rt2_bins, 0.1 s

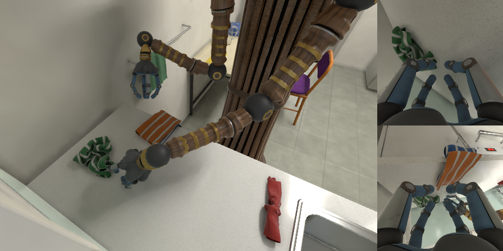R 443 -415 1047, 51 38 -77, 34 73 59, 48, tips 0 -34 179, 34 0 179, 0 34 179, -34 0 179. L 789 -210 959, 22 -62 -75, -69 45 -57, 38, tips 0 29 179, 29 0 179, 0 -29 179, -28 0 179. Camera 936 250 1701, -53 -40 -75, -61 79 0

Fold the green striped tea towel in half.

0 128 128 128 128 128 128 192 128 128 128 128 128 128 128 128 128 128 128 128 129 126 127 128 128 128 205 128 128 128 128 128 128 128 128 128 128 128 128
